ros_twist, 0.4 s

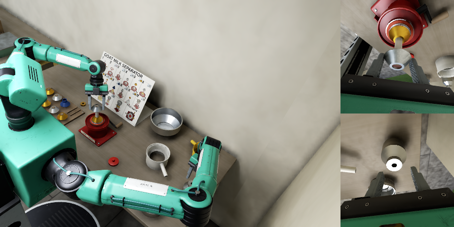R 529 -488 108, -27 -1 -96, 3 -100 0, 58. L 473 127 186, -30 -31 -90, 72 -70 0, 56. Base. Camera -200 -720 1171, 63 38 -67, 62 -77 15

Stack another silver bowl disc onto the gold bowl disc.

right_twist: {linear: {x: 0.000, y: 0.000, z: 0.000}, angular: {x: 0.00, y: 0.00, z: 0.00}}
right_gripper: {position: 0.058}
left_twist: {linear: {x: -0.001, y: 0.000, z: -0.134}, angular: {x: 0.00, y: 0.00, z: 0.00}}
left_gripper: {position: 0.053}
cmd_vel: {linear: {x: 0.000, y: 0.000}, angular: {z: 0.000}}
